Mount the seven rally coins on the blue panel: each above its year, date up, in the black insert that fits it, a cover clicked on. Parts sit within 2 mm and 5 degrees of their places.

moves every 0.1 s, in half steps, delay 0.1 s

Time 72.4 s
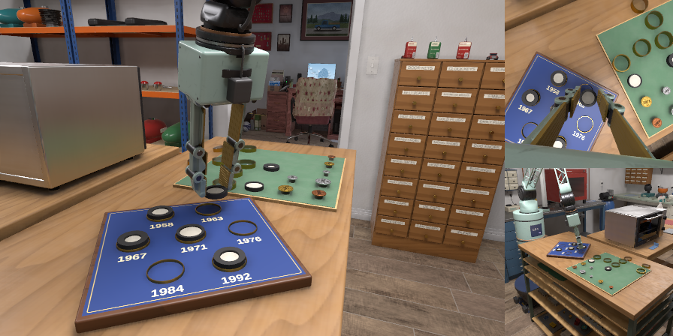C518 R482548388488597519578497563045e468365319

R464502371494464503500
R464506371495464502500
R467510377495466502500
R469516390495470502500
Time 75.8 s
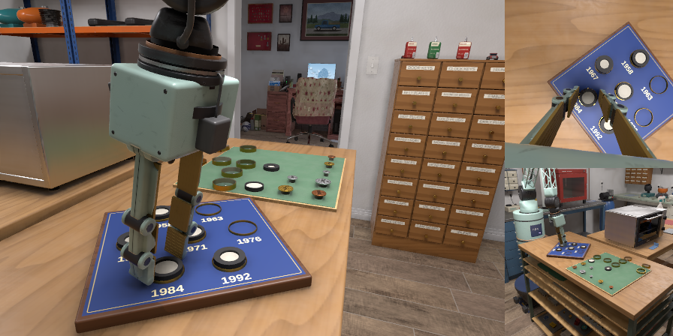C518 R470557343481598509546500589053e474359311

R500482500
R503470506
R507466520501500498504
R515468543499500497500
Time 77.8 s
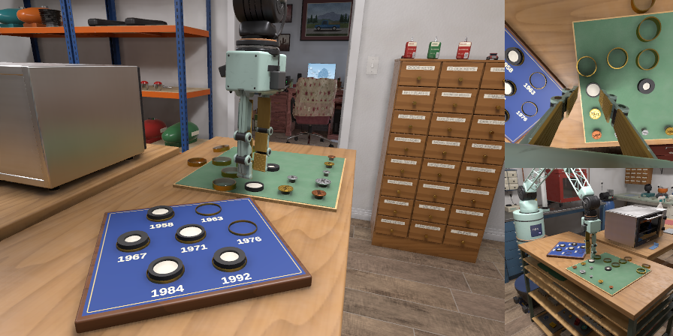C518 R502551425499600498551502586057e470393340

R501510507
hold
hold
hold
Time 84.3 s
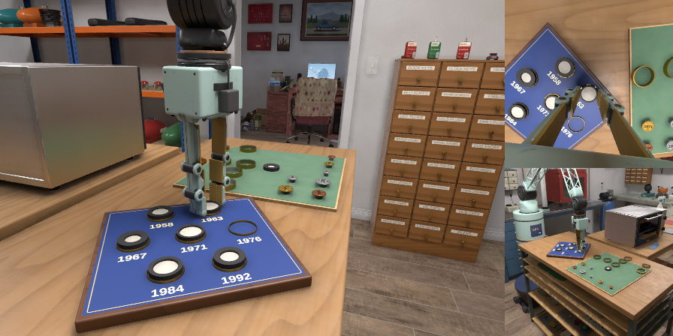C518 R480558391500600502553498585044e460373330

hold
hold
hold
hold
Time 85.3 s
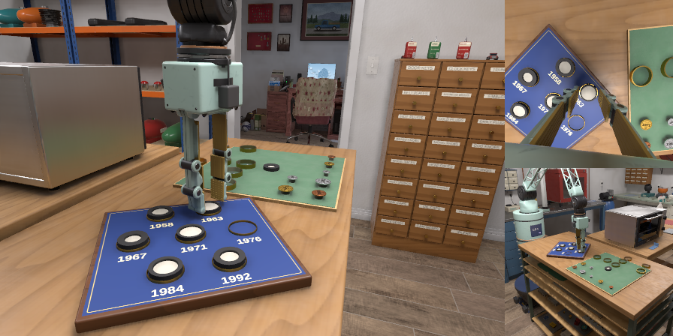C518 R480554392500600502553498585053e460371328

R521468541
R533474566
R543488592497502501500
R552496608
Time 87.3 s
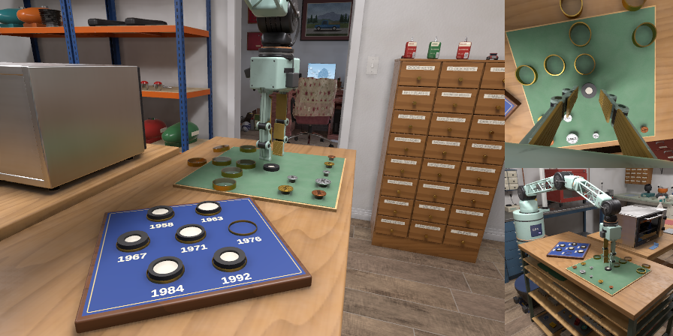C518 R515553463500600499557500582057e475438357

hold
hold
R500500500
hold
hold
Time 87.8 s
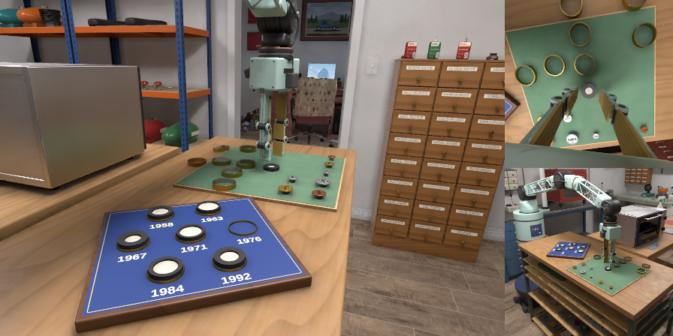C518 R514553463500600500557500582057e475437356

R500508500
R500518500
R500526500
R500528500
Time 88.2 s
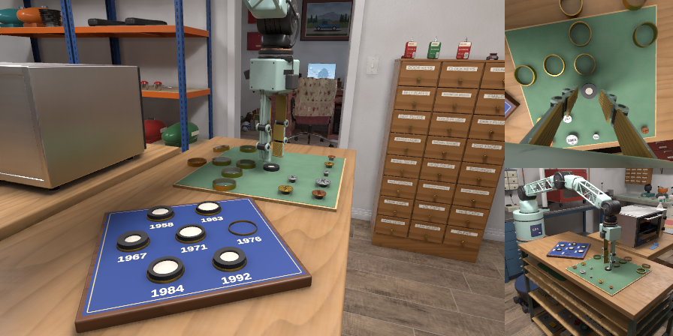C518 R514555463500600500557500582057e475439357

R500524500
R500520500
R500512500
hold
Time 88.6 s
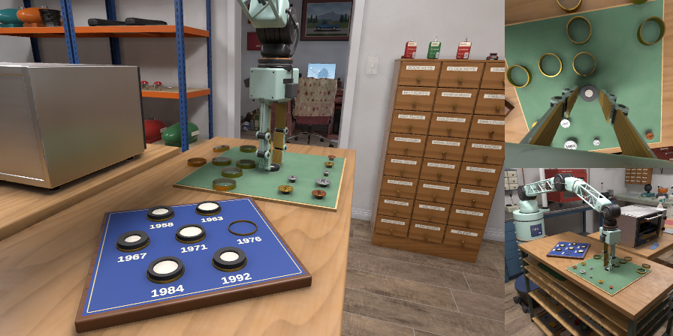C518 R514560463500600500557500582057e475441357

hold
R500500500500500500483
hold
hold
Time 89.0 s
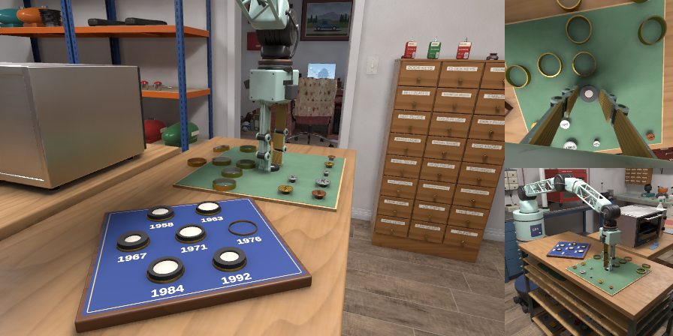C518 R514560463500600500557500582054e475441357

hold
hold
hold
R500500500500500500493
R500500500500500500504
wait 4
R500488500
R501476498
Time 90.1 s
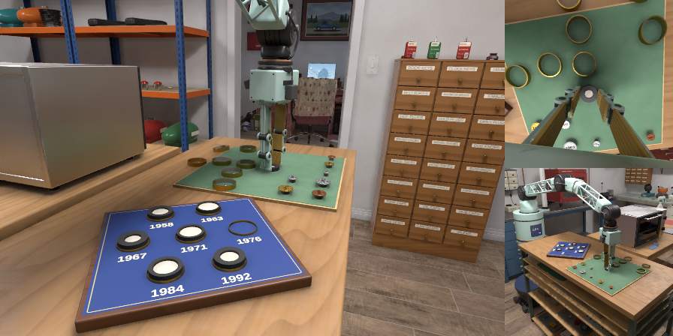C518 R514560463500600500557500582044e475441357

R499460490
R495456479
R490456456
R487464432
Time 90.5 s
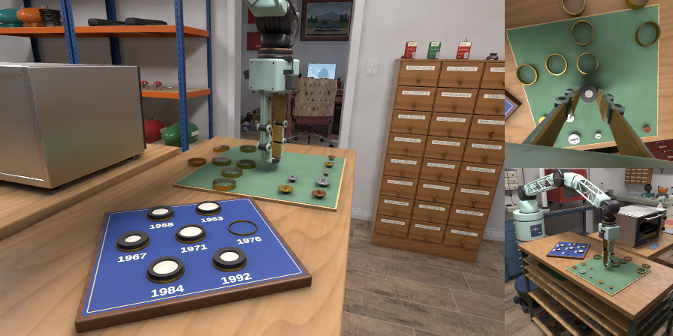C518 R514552460500600500557499582044e475433355

R483480411
R481490401
R478498390
R477500380
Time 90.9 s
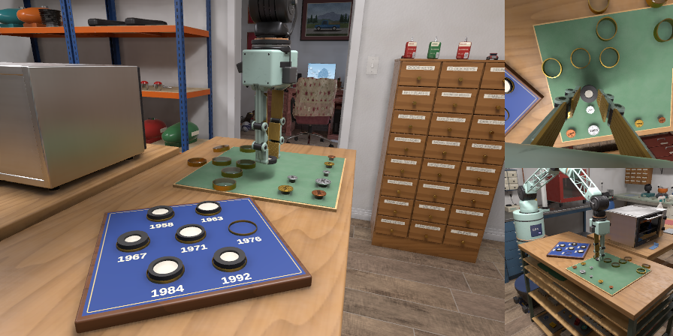C518 R510549442501600502557498582044e473407347

R476498373
R477498371
R475500370
R475500370
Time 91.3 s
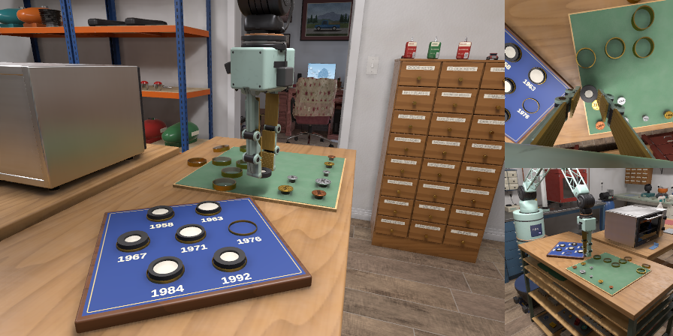C518 R505549413501600503557497582044e471382332

R474502372
R476504373495502502500
R478512381
R481516394
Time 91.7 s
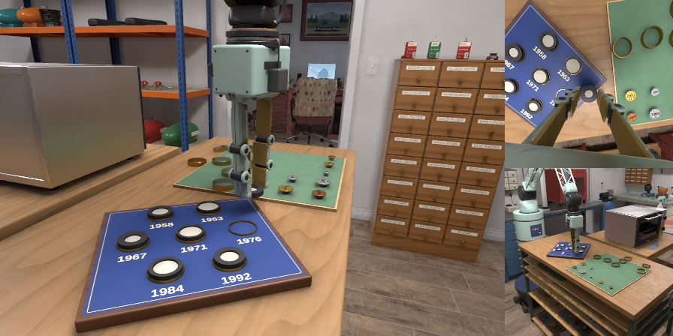C518 R500549389501600503557497582044e471371324

R485518419
R489518446
R495516472
R499514490
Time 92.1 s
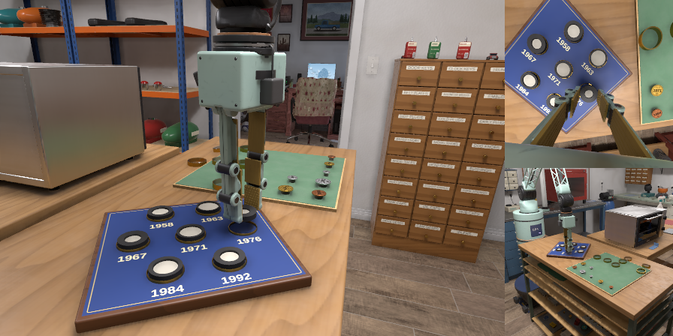C518 R497553374501600501557499582044e472366319

R501508498
hold
hold
hold
hold
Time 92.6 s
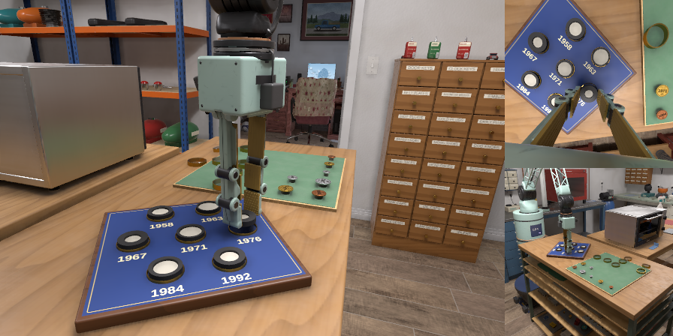C518 R497554373501600500557499582044e472367320

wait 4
R500506500
R500512500
R500516500501500498500
R500514500
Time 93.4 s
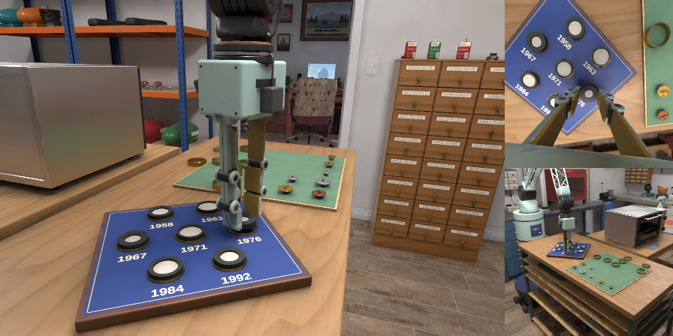C518 R497556374501600500557499582044e472368321

R500512500
R500508500
R500504500
hold
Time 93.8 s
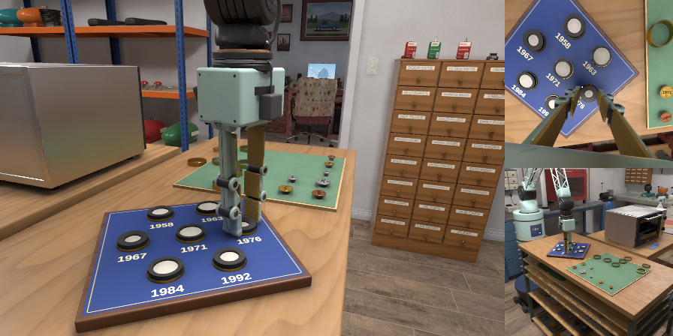C518 R497558374501600501557499582044e472369322

hold
R500502500500500500510
R500502500500500500508
hold
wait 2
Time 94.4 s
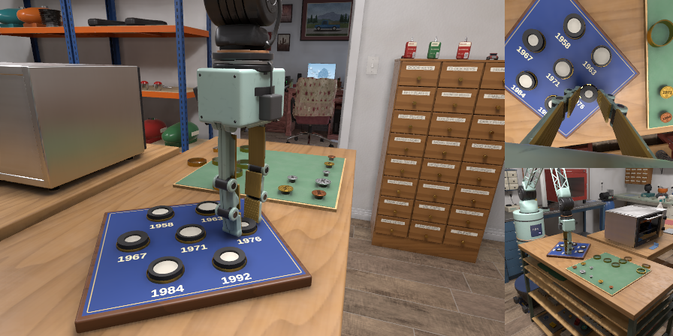C518 R497558374501600500557499582052e473369322

hold
hold
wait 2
R500490500
R502480501
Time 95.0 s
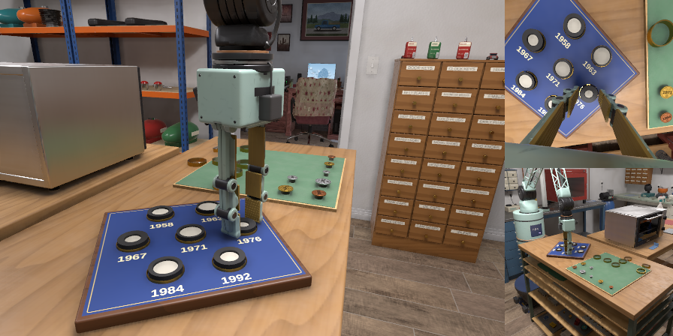C518 R497558373501600501557499582053e473370322

R505468507498498499500
R511464517498494499480
R522466539497488496500
R535474560495480493500
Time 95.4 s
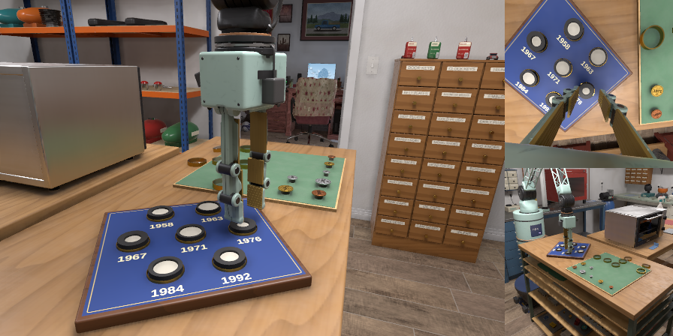C518 R499551376502600500555499584049e471366320

R549488586494472490500
R558498602493468487500
R564502612494464485500
R565502615497462485500
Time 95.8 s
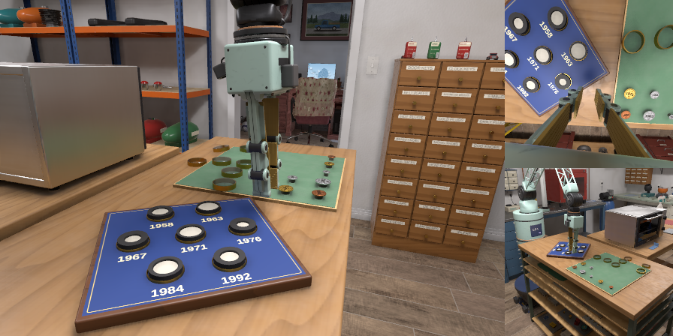C518 R511548397509599496534501594033e472376328

R566502616501462482500
R569502615502464480500
R568502617502464480500
R567502619503462481500
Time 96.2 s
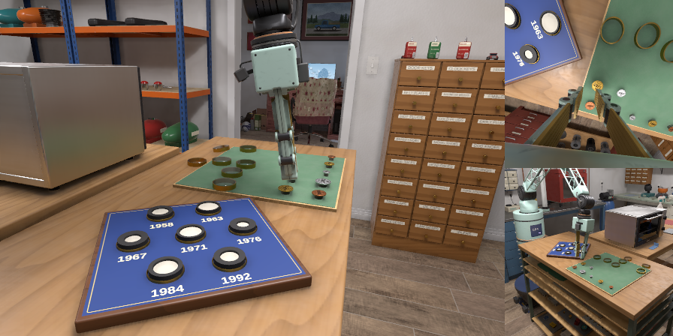C518 R524548420520598496509502600033e473391338

R566502616506462481500
R566502616507462479500
R566504616509462480500
R565502618508462481500
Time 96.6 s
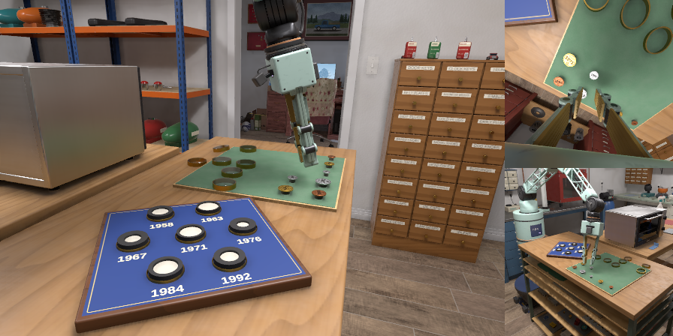C518 R538548444529596504482502598033e475408346

R567502619511462481500
R569504620512462482500
R568502617512460482500
R566504616514462483500
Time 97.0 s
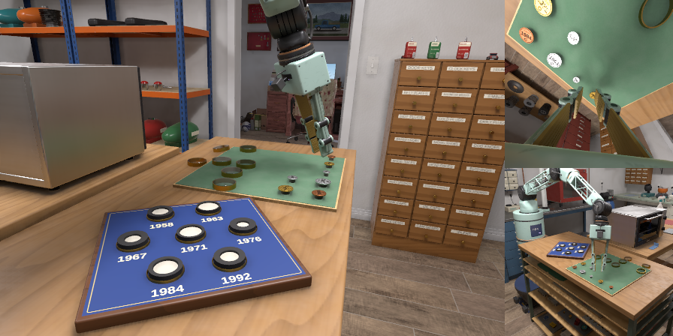C518 R551548467535592515457502590033e479428352

R561510606514466483500
R556510594515470485500
R542512569513478489500
R530512546510484490500
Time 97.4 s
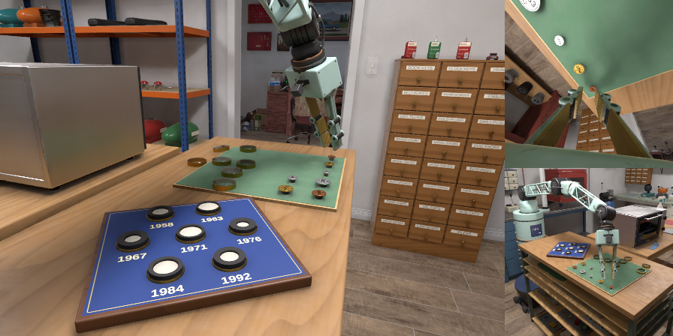C518 R561550485537589527440501580033e483452356

R515508527
R507506515
hold
hold
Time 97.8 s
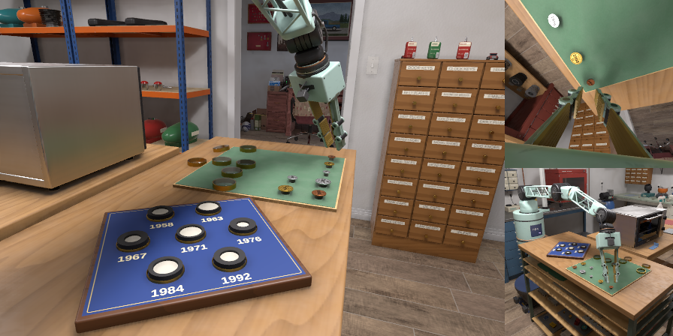C518 R563551488539587531437501578033e484455356

hold
hold
hold
hold
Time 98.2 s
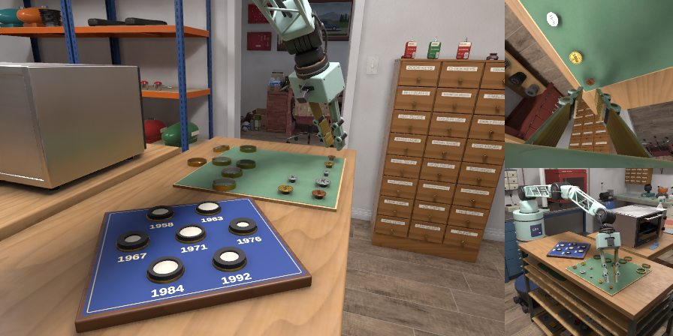C518 R563551488539587531437500578033e484454356

hold
R500508500
R500518500
R500528500
R502528501
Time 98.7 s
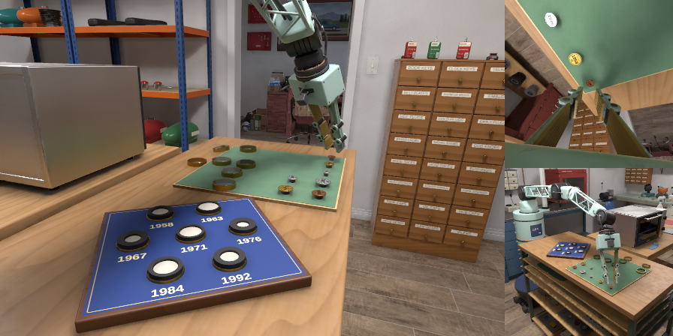C518 R563554488539587531437500578033e484456356

R501524503
R501518503
R500510500
hold
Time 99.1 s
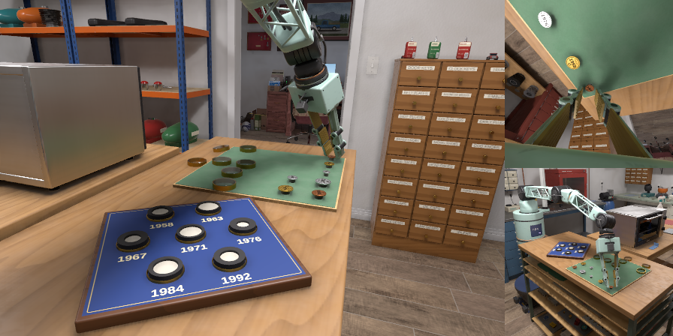C518 R563558489539587531437500578033e484460356

hold
R500500500
R500500500500500500483
hold
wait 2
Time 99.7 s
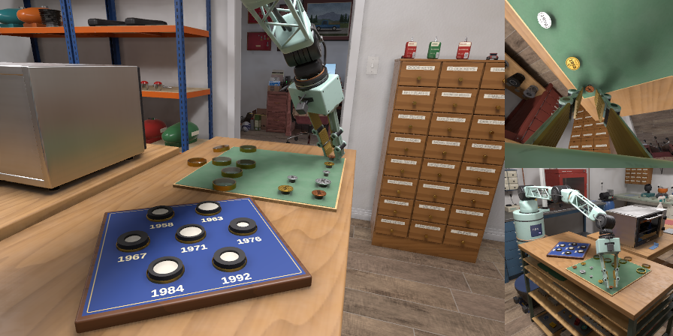C518 R563558489539586531437500578033e484460356

hold
hold
R500500500500500500493
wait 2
R500490500
R498478499
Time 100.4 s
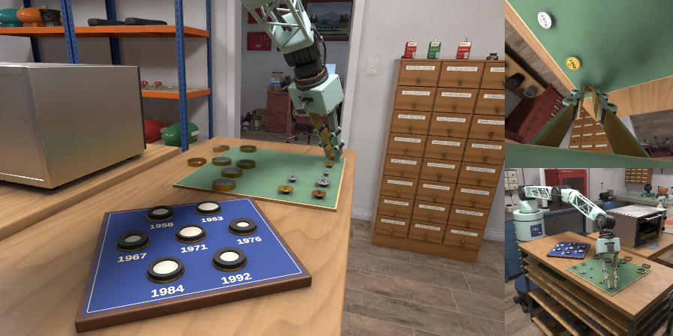C518 R563558489539586531437500578021e484459356

R492464493
R486458483499504502500
R474462468499508502500
R461470451499512502500
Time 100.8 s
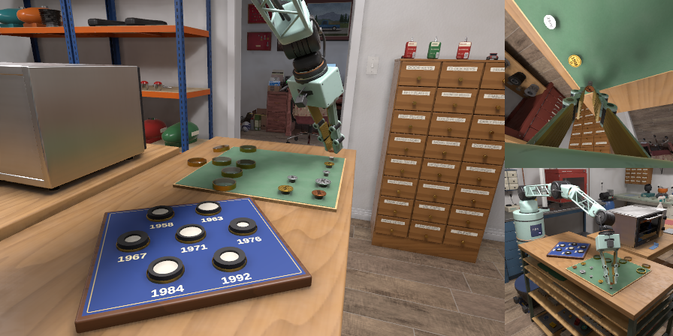C518 R562552487540586532438500578021e483450356

R446482436497516501500
R437492427496518503500
R431502417494522503500
R425502409494524503500
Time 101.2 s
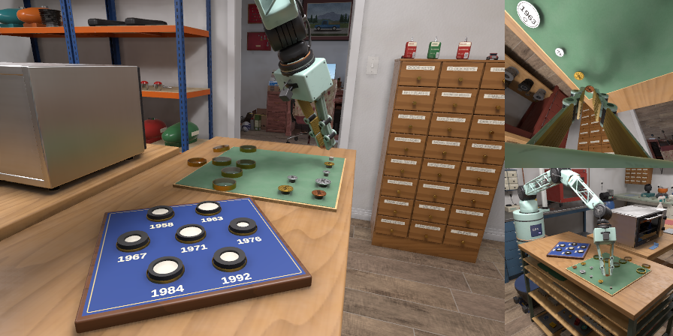C518 R552548476543585530445498584021e477424352

R421500402494526503500
R418500400494526503500
R419502399492528502500
R418502400492528502500
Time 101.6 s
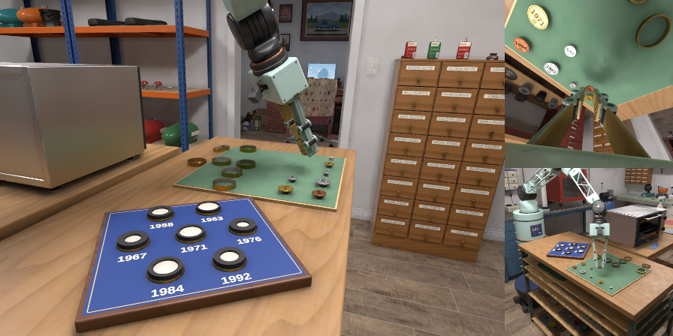C518 R536548456546586524459497591021e467404347

R419502401493528501500
R419500401493528501500
R419502401493528501500
R419502401494528503500
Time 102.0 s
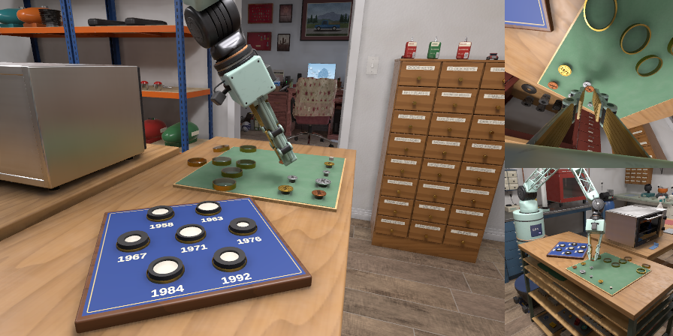C518 R516548434550586514478497597021e453389343

R419502401494528503500
R419502401494528503500
R419502401493528501500
R419502403495528502500
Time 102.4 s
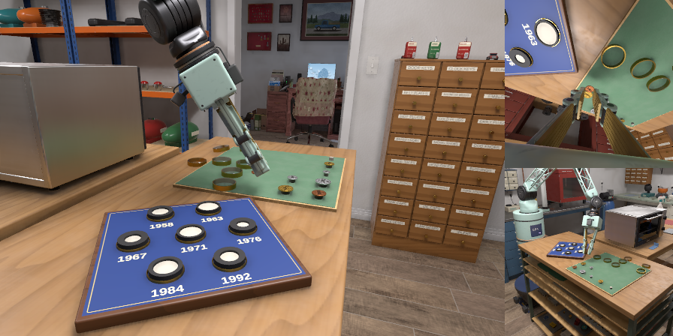C518 R500548413550586505495497600021e443380339

R418500400495528502500
R417500402495526502500
R419502403495526502500
R419502403494528503500
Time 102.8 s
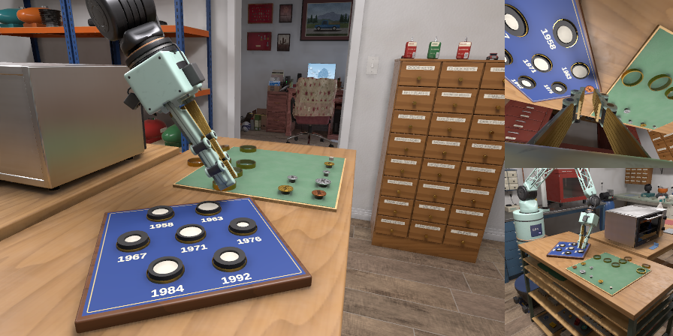C518 R482548393550586497512497599021e432373336

R419502403494528503500
R419506403494528503500
R422512409495526502500
R430516419495524502500
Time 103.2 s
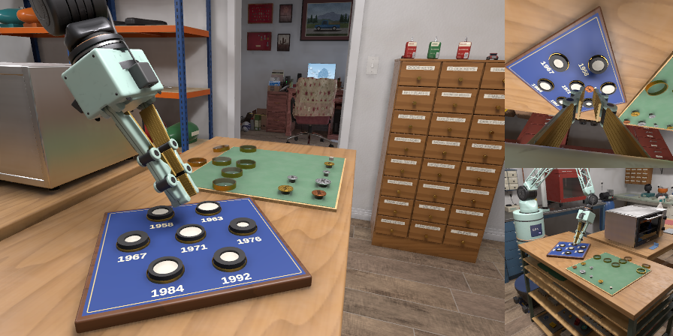C518 R468548375549587489527497596021e425369333

R445518434495520502500
R461520454495514502500
R478518474496510503500
R490516490
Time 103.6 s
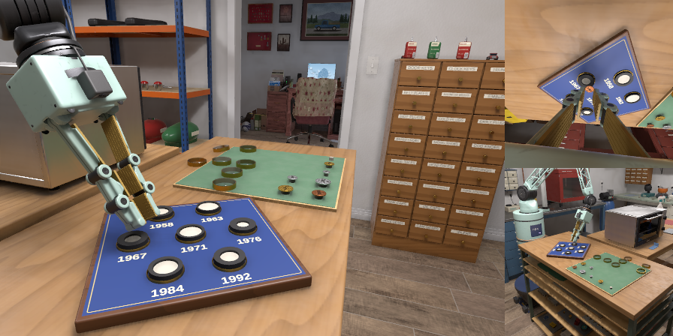C518 R455552360547586481539499592021e416369333

R498510499
hold
hold
hold
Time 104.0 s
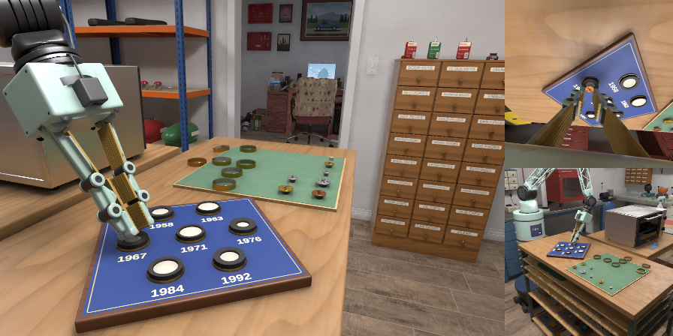C518 R455554360546587480541500591021e417370334

hold
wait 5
R500502500503500504507
R500506500503500506500
R500506500
